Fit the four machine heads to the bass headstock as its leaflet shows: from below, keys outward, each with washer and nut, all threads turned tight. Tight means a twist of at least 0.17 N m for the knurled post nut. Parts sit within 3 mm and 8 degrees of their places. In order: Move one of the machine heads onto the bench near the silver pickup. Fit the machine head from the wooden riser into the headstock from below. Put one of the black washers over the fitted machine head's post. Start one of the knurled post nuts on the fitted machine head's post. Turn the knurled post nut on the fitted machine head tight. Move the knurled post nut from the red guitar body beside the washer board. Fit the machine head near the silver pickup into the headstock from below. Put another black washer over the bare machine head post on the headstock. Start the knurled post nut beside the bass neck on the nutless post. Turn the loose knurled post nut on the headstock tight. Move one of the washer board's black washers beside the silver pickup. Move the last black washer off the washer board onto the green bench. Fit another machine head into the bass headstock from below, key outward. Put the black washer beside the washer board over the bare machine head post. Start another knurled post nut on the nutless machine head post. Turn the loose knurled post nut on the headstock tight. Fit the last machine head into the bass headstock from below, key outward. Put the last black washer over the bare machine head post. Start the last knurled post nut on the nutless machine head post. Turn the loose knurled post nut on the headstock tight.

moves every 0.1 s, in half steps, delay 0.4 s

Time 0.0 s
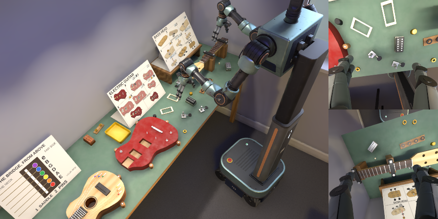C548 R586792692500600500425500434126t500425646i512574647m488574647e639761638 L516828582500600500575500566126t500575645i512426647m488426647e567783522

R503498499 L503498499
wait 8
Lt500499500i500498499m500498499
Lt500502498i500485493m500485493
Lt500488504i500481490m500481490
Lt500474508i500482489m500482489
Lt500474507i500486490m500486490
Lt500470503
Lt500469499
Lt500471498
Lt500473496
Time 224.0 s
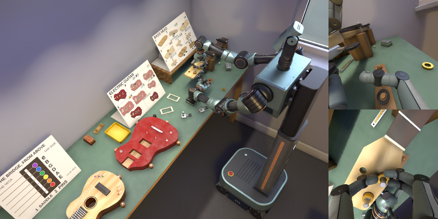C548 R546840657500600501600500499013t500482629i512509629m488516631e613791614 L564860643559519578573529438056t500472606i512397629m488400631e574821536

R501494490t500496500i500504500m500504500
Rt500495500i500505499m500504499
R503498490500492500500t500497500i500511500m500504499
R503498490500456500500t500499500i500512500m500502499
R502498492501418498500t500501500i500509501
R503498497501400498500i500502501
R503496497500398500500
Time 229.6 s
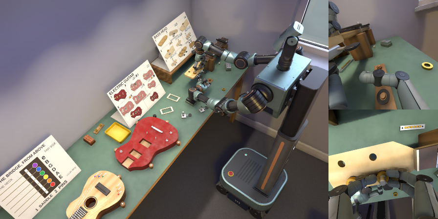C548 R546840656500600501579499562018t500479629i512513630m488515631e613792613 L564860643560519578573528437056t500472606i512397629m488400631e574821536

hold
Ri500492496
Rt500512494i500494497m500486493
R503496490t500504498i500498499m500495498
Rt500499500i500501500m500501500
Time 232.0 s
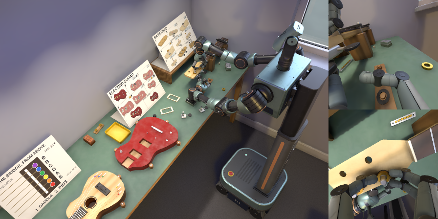C548 R545840656501600501588499548020t500481629i512518630m488518631e613791613 L564860643560519578573528437056t500472606i512397629m488400631e574821536

R502498494499554502500t500510495i500496497m500494496
R502498494500534500500t500516492i500491495m500488494
Rt500516491i500490494m500486492
Rt500516491i500489494m500484492
hold
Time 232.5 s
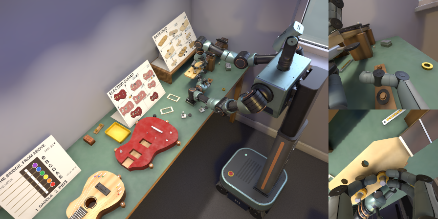C548 R546840656500600500597499523017t500480629i512513631m488515631e613791613 L564860643560519578573528437056t500472606i512397629m488400631e574821536

R504498493i500488493m500483491
R504500493500504500500
R504502493500510500500
R504502493500518500500
R504502493500524500500
R503502490500528500500
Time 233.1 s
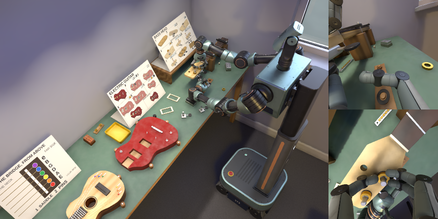C548 R545840657500600500600500508015t500482629i512513630m488516631e613791614 L564860643560519578573528437056t500472606i512397629m488400631e574821536

R503502490500528500500
R503502490500518500500i500491494
hold
hold
Rt500512494i500494497m500487494
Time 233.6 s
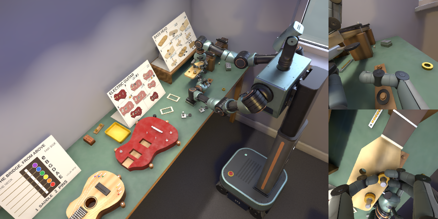C548 R546840657500600500599500490014t500482629i512510630m488516631e613791614 L564860643560519578573528437056t500472606i512397629m488400631e574821536

Rt500504498i500498499m500495498
Rt500499500i500501500m500501500
Rt500498500i500502500m500502500
Rt500496500i500504500m500503500
R501500490t500495500i500505500m500504500
Rt500494500i500514501m500506500
Rt500498500i500515502
Ri500511502m500504500
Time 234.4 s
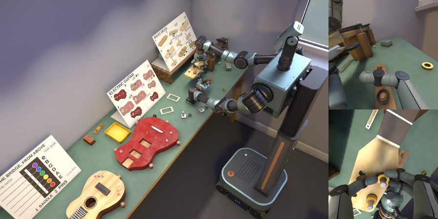C548 R546840657500600500599500484017t500480629i512510629m488518631e613791614 L564860643560519578573528437056t500472606i512397629m488400631e574821536

Ri500503501m500503500
R503496497i500499500 L501496496
R503484497i500498500m500501500 L501502496
R503470497t500500501m500498500 L500508494
R503464497 L497510489
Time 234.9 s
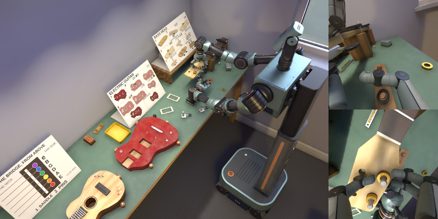C548 R545840656500600500599500484031t500476629i512525630m488523631e613792613 L564860643560519578573528437056t500472606i512397629m488400631e573821536

R503464499500498500500 L496506480
R503470503499492502500 L490502461i500501501
R506476506498486506500 L482498444i500503502
R508484509498478512500 L481496437i500503503
R510486514499468516500 L483498436i500501501
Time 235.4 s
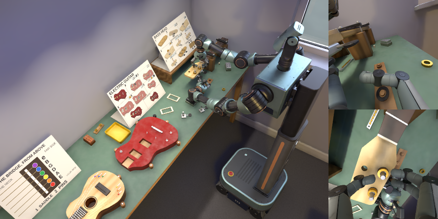C548 R546835656500600500599500484030t500476630i512523630m488523631e612791613 L563861642559519578572530438058t500472606i512395627m488400631e573820536

R516484522501454523500 L497508444496502501500
R524482529505440531500 L509518446491502501500i500500499
R536482531512430535500 L518514445492502506500i500501500
R547482530520422536500 L519502443494500513500i500500499
R560484524529420533500 L507468454501496515500i500496497
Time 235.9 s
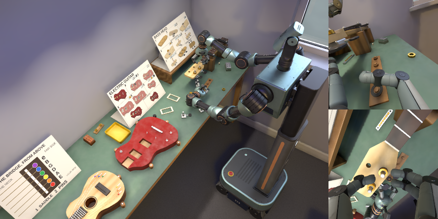C548 R547830659490600498599510505030t500476630i512523630m488523630e614793615 L558862627559520578572530438056t500472606i512398630m488400631e576829526

R570490517538420527500 L490438465508488515500
R577498508542422520500 L478424476511474504500
R585506504544424512500 L473428479512462489500t500500501i500497498
R595516499547424503500 L477450480507460477500
R601522495550426495500 L484478484500468473500i500501500
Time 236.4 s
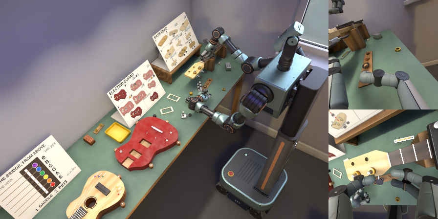C548 R558826666462593499568528568030t500476630i512523630m488523630e629809620 L561860614555528578571534438054t500472606i512401633m488400631e584836514

R608534491550426487500 L489496488499476477500i500501501
R613544490547430479500 L494500492499484483500
R616550493543436472500
R611548496538446468500 L501498498
R603548500530456466500
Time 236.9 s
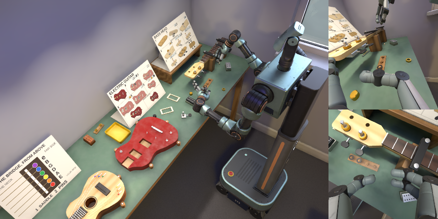C548 R582829667455589509505493600030t500476630i512523630m488523630e654824621 L554848610533519593590525463055t500472607i512399631m488400631e594840503

R596544504524464466500
R578534506518474470500
R561526505514482475500
R543518503510490482500
R527510502506494489500
